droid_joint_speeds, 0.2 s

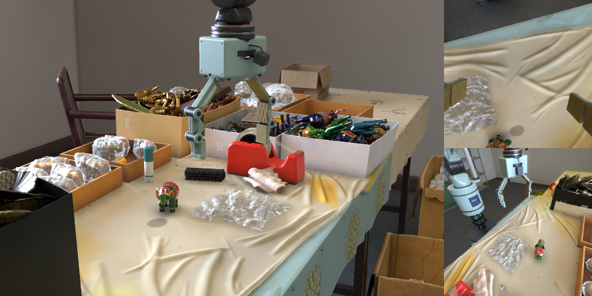R joints 6 36 101 1 43 17, 793 -71 227, -1 1 -100, 39 92 1, 176. Torso joints 159. Camera 294 1094 582, 39 -88 -27, -91 -41 1

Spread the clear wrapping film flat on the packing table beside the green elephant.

[0.25, 0.13, -0.16, -0.01, 0.03, 0.24, 0.00, 0.000]
